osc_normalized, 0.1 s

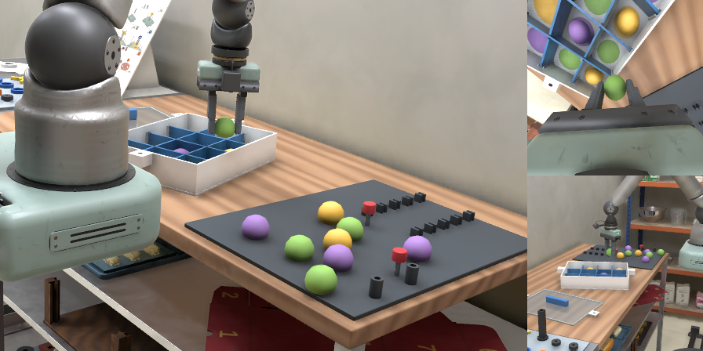R 480 217 116, 0 0 -100, 86 -51 0, 39. Base. Camera -456 -892 499, 65 69 -31, 74 -66 8

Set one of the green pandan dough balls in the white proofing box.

[0.022, 0.091, -0.041, 0.002, 0.005, 0.046, 0.31, 0.000, 0.000, 0.000]
